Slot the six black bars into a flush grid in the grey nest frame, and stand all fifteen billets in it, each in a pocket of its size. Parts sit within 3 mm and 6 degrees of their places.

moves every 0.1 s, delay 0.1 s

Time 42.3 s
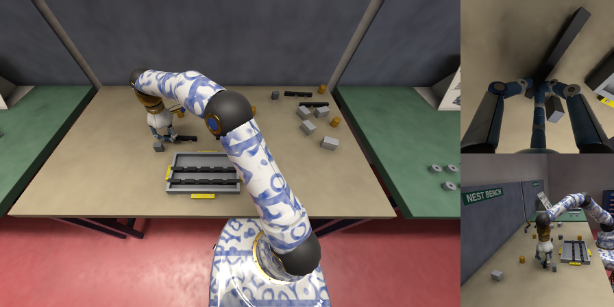C555 R433629366500600500494500400008t500484646i506508643m494508643e496554316 E500555

hold
Ri490483490m509483491
hold
R500499500i491483490m508483491
R500493500
R501485499500502500500t500523487i492483491m507483491
R504476494501508499500
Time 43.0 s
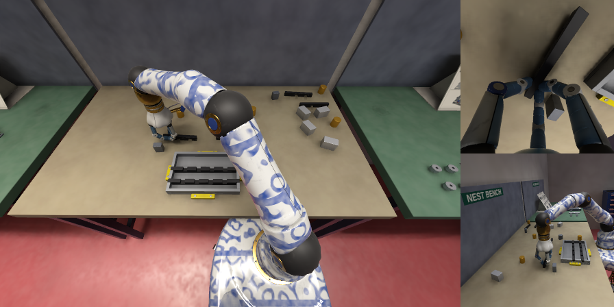C555 R434626366500600500493500400008t500483646i506507643m494507643e497554315 E500555

R508472488501516499500i493483492m506483492
R513476481501526499500
R517483477501535499500i494482492m505483493
R518489475500539498500
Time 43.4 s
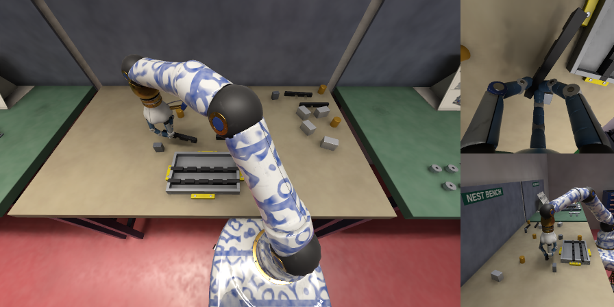C555 R438617359501600502458502409008t500483646i506507643m494507643e501545307 E500555

R518494474500540498500
R518497474500540498500t500524486i495482492m504482493
R518499474499539498500
R518502475499539498500i496482492m503482493
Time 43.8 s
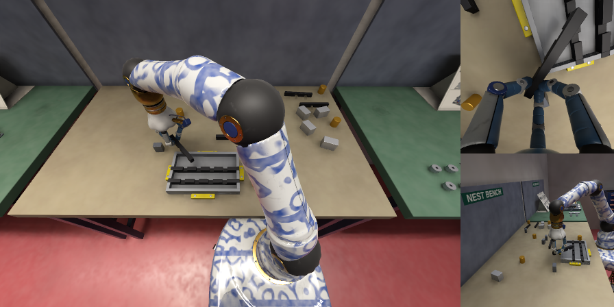C555 R446615348504600500415503447008t500483646i507506643m494507643e506537297 E500555

R517504476499538498500
R515506479499532498500
R511507484499524499500
R509509489499516499500
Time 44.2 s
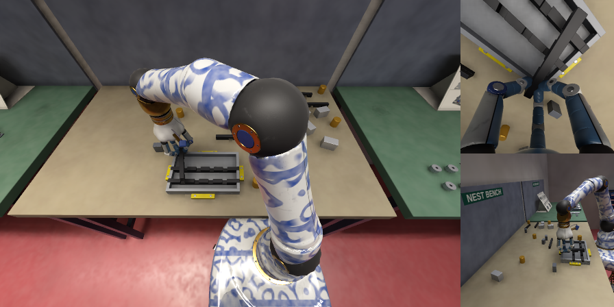C555 R452618339505600497400505491008t500482646i507506643m494506643e509533291 E500555

R506509492499510500500
R503508495
R501505498500501500500
hold
